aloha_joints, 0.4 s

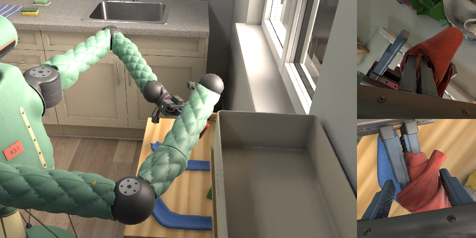R joints 90 -3 -81 82 -71 91 -67, 628 350 140, -33 16 -93, 45 89 0, 69. L joints 85 92 -92 141 13 -23 -83, 629 345 157, 87 -44 -21, 34 86 -38, 4. Torso joints 463. Camera 897 -750 933, -23 79 -56, 96 29 3
[1.477, 1.607, -1.601, 2.463, 0.233, -0.410, -1.455, 0.03, 1.577, -0.053, -1.408, 1.432, -1.246, 1.583, -1.163, 0.63, 0.463]

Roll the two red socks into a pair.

[1.477, 1.607, -1.601, 2.463, 0.232, -0.410, -1.457, 0.00, 1.580, -0.053, -1.405, 1.427, -1.242, 1.588, -1.165, 0.73, 0.463]
